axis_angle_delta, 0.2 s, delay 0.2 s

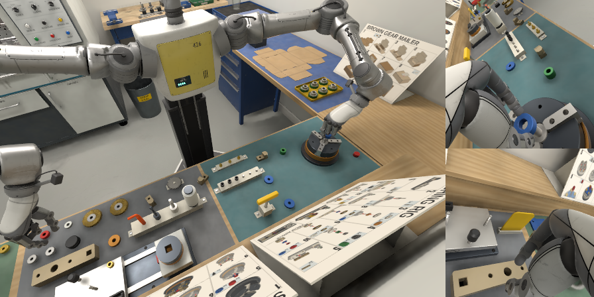R 474 -614 170, 0 1 -100, 71 -70 0, 10, tips 16 33 135, 17 71 136, 7 47 81, -11 43 71. L 562 392 123, 0 0 -100, 6 100 0, 14, tips 15 -29 134, 16 -71 135, 7 -48 68, -11 -47 60. Camera 897 -240 732, -60 27 -75, 47 88 -6

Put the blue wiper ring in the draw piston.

right position: 0.0 0.0 0.0; gripper: 1.1; thumb: 0.0 0.0 0.0; index: 0.0 0.0 0.0; middle: 0.0 0.0 0.0; ring: 0.0 0.0 0.0
left position: -0.1 -0.1 -0.8; rotation: 0.01 -1.00 0.01 0.3; gripper: 0.0; thumb: -0.2 -1.2 -0.3; index: 0.2 1.2 -0.3; middle: 0.0 0.0 0.0; ring: 0.0 0.0 0.0
